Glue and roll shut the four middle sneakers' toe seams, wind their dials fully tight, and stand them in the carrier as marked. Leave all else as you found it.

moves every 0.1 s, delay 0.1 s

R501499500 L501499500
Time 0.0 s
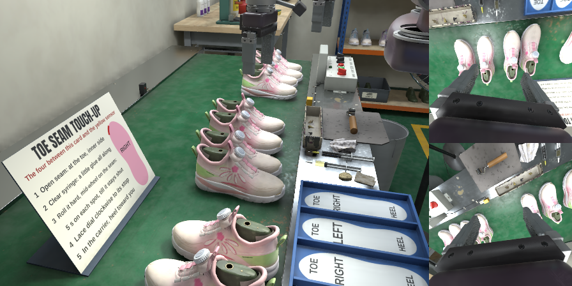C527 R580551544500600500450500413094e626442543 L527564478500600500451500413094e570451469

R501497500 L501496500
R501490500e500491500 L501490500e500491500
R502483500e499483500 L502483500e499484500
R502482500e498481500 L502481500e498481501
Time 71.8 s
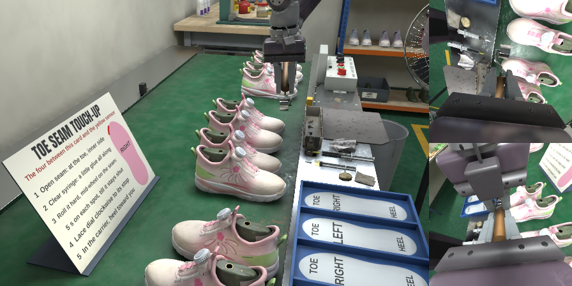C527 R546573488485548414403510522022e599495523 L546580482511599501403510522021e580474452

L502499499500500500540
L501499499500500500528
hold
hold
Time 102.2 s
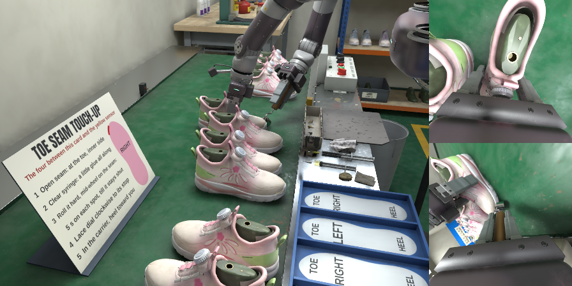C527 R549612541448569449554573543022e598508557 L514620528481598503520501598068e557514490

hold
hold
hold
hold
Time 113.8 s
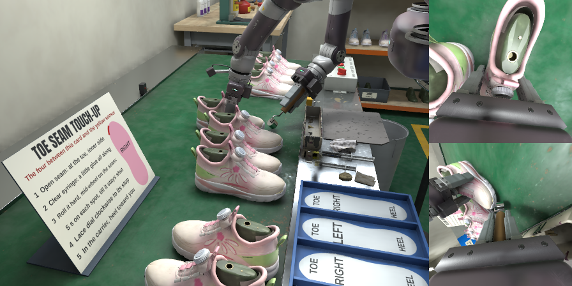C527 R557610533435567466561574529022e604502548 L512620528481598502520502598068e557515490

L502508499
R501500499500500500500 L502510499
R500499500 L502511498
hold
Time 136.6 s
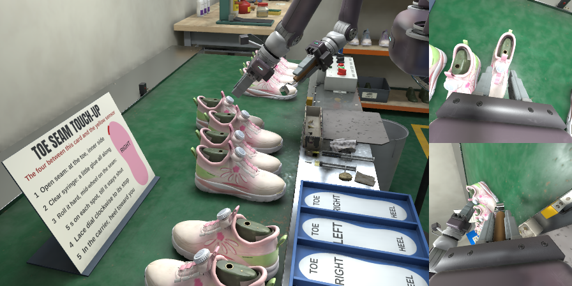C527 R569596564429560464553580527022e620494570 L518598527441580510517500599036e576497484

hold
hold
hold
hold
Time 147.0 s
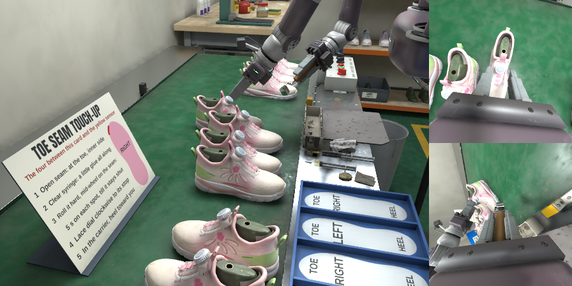C527 R569595563429560464553580527022e620493570 L517600527443580517527499596036e574498483

L500500499499500500540
L500501499498501497540e497499502
L499502499498501494537
L497504499497502489500
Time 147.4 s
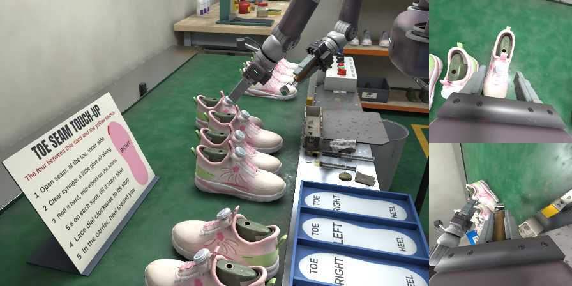C527 R569595563429560464553580527022e620493570 L516600528445582516528500596084e572498483

L497508499496502485500
L495513500496502486500
L493519501497502489500
L490525502498502494500
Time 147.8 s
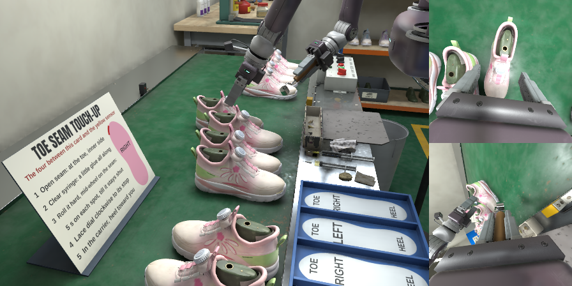C527 R569595563429560464553580527022e620493570 L514605528461591512530500595084e561496490

L488529503500501498500
L489527503
L491522502
L493514502
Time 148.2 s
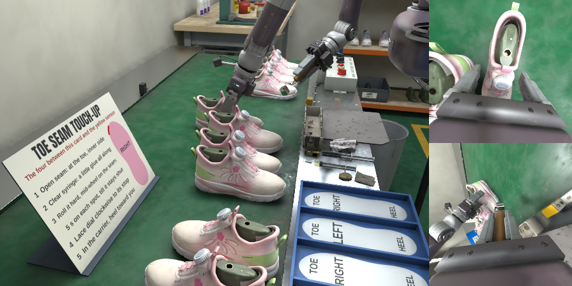C527 R569595563429560464553580527022e620493570 L510617529465593511531500595084e557509491

L496508501501500501460
L498502500501500500460
L499499500500500500460
L500498499500500501490
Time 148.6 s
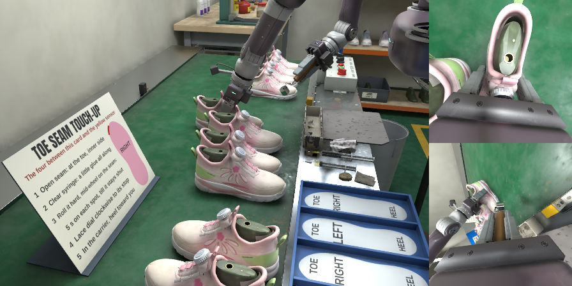C527 R569595563429560464553580527022e620493570 L508621530465593512531500595065e557512491

L500497499500500501490
L500491499500500500490
L500481499
L500465500
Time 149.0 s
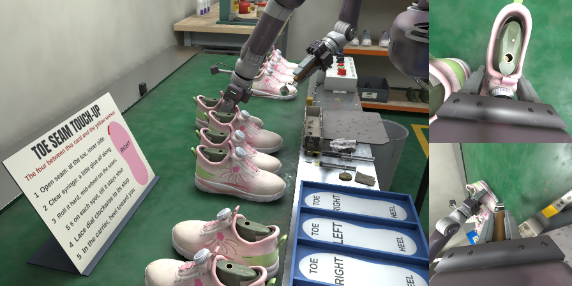C527 R569595563429560464553580527022e620493570 L508619530465593511531500595065e557509491

L501451499
L502443497
L504443493
L507446488500499500500
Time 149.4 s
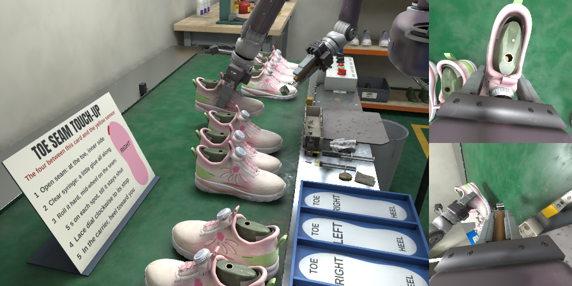C527 R569595563429560464553580527022e620493570 L508600530465593512531500595065e559489489

L510449482500497500500
L515458473500489500500
L521469463500479500500
L526482454500468500500
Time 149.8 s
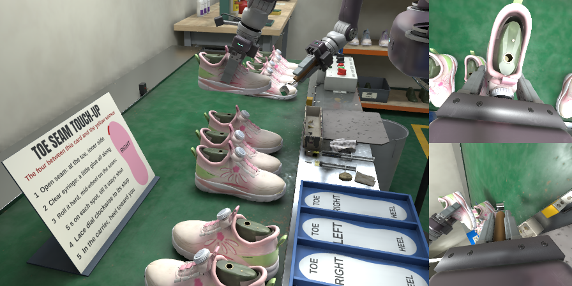C527 R569595563429560464553580527022e620493570 L513582521464593508521499598065e564471483

L530491448500459500500
L533497444499455500500
L534498444499454500500
L535499443499453500500
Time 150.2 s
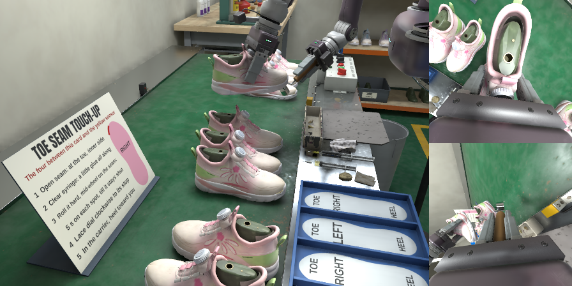C527 R569595563429560464553580527022e620493570 L526579500466593486462500593065e571465478

L536499443500453500500
L536498444500453500500
L537498445499454499500
L537498445499454499500
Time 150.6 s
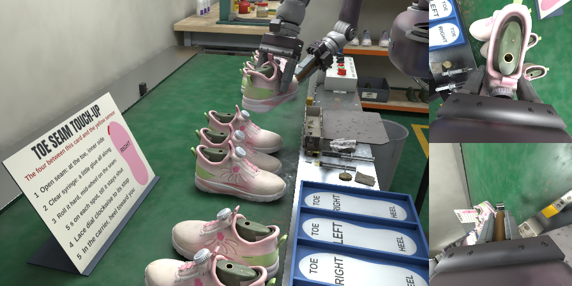C527 R569595563429560464553580527022e620494570 L540579477482593468412499548065e572462472

L537499446499453499500
L538498447499453500500
L538498447499453500500
L538498448499453499500
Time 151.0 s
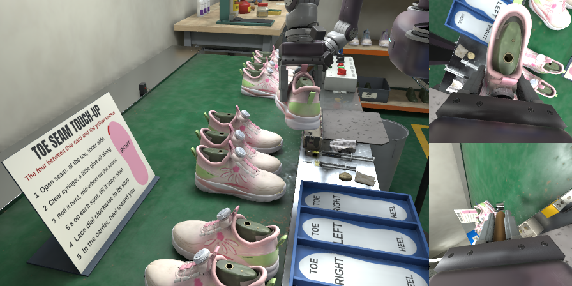C527 R569595563429560464553580527022e620494570 L555579455507593464402500482065e569459460

L538498449499454499500
L537498450499454499500
L536499451499454499500
L533503456499459499500
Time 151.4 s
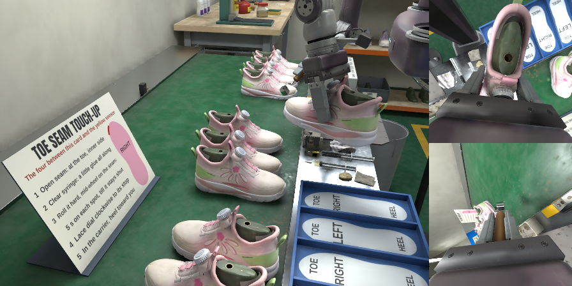C527 R569595563429560464553580527022e620494570 L570579435529593477435501424065e566457441

L527510464498466500500
L518521477498478500500
L510531488499488499500
L505536495
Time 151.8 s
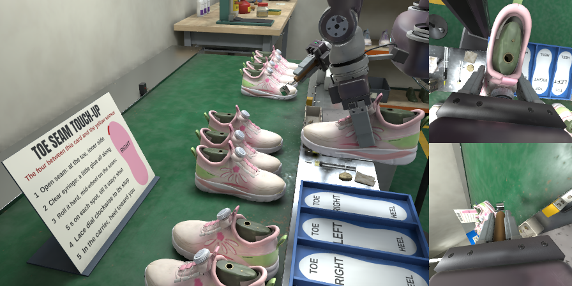C527 R569595563429560464553580528022e620494570 L579586422536593490473501404065e561465427

L501536499
L501528500499500501500
L501518500
L502507500
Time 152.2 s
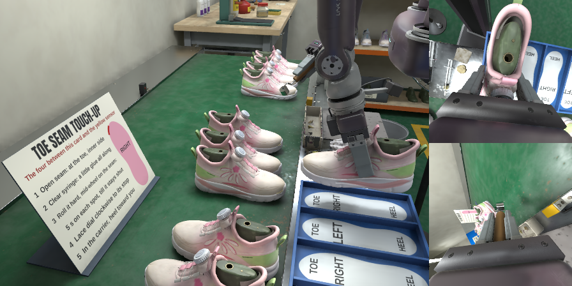C527 R569595563429560464553580528022e620493570 L580600421537592491475500403065e557478427

hold
hold
hold
hold
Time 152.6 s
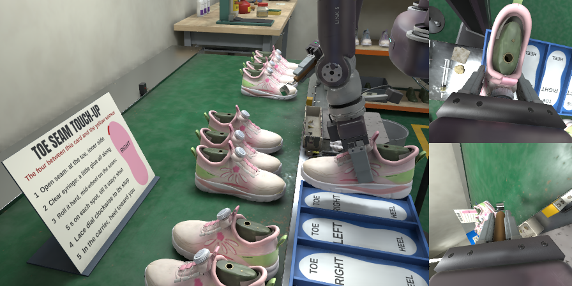C527 R569595563429560464553580527022e620494570 L580602422536593491475500403065e557479427

hold
hold
L501499500
hold
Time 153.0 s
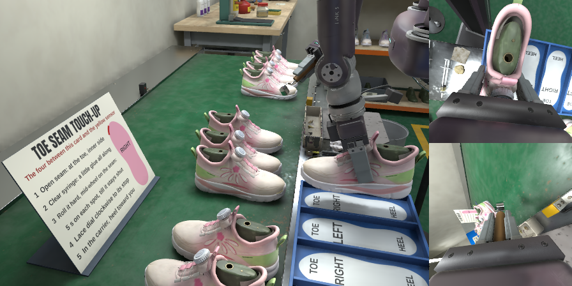C527 R569595563429560464553580528022e620494570 L580602422537593491475500403065e557479427

L501498500
hold
hold
L502503500
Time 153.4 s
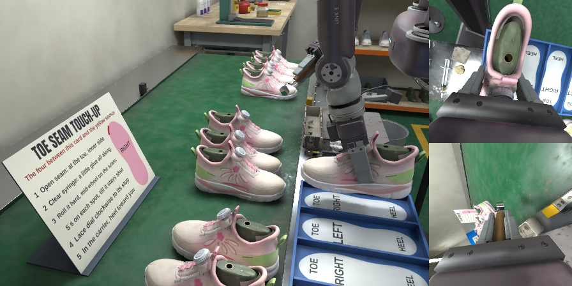C527 R569595563429560464553580528022e620494570 L580602422537593491475500403065e557479427

L503508500
L504515501
L505521501
L504522501
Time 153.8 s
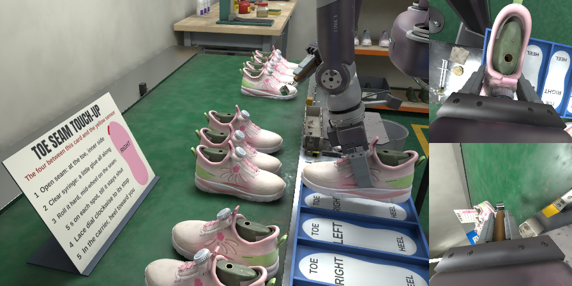C527 R569595563429560464553580528022e620494570 L581607422537592491475500403065e556486427

L502519500
L501512500
L501506500
hold
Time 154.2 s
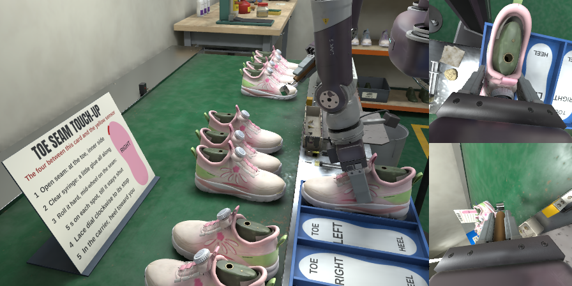C527 R569595563429560464553580528022e620493570 L582615422537593491475500403065e556492427

hold
hold
L501501499500500500517
hold
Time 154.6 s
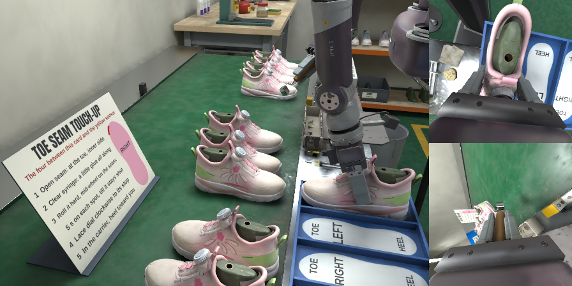C527 R569595563429560464553580528022e620494570 L582616422537593491475500403065e556493427

hold
hold
L500495500
L498489500
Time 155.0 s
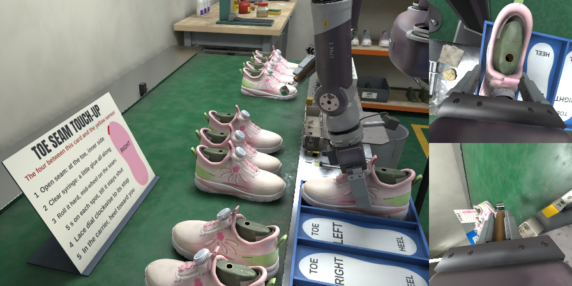C527 R569595563429560464553580527022e620494570 L582616422537593491475500403082e556492427

L496479501
L494467502
L493457502
L493451502
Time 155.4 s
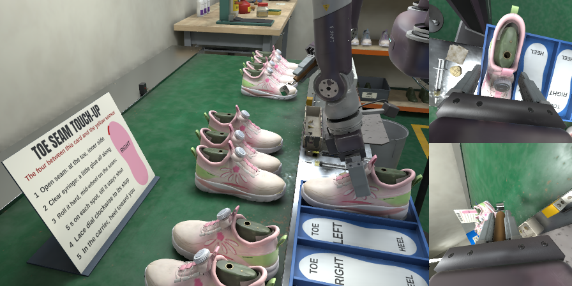C527 R569595563429560464553580527022e620494570 L579605423536593490475500403082e556479428

L492452504501504499500
L489459510501511500500
L483472518501522500500
L477486526501534501500
